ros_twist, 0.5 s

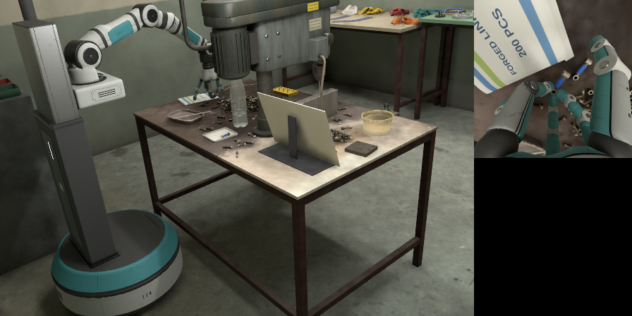R 733 134 39, 0 0 -100, -2 -100 0, 7, tips 0 -11 146, 89 -29 145, 7 10 146, -6 9 146, -89 -29 145. Base. Camera -489 -1823 728, 51 75 -42, 80 -60 -9

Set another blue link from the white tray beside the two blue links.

twist: {linear: {x: -0.002, y: -0.004, z: -0.030}, angular: {x: 0.00, y: 0.00, z: -0.02}}
gripper: {position: 0.000}
thumb: {thumb_x: 0.000, thumb_y: 0.000, thumb_z: 0.000}
index: {index_x: 0.000, index_y: 0.000, index_z: 0.000}
middle: {middle_x: 0.000, middle_y: 0.000, middle_z: 0.000}
ring: {ring_x: 0.000, ring_y: 0.000, ring_z: 0.000}
little: {little_x: 0.000, little_y: 0.000, little_z: 0.000}
cmd_vel: {linear: {x: 0.000, y: 0.000}, angular: {z: 0.000}}
